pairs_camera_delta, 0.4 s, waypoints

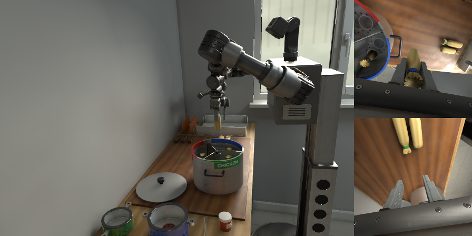R 277 0 1561, -2 100 -5, 96 0 -29, 42. L 216 -3 1317, 12 89 45, 30 -46 84, 28. Base. Camera 709, -9 -95 -31

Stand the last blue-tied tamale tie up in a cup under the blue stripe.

R: position x=+55 y=+120 z=+55 rotation rx=+9.6 ry=+1.6 rz=-1.9 | L: position x=-9 y=+51 z=-100 rotation rx=-8.7 ry=+1.6 rz=+2.6 grip=-3
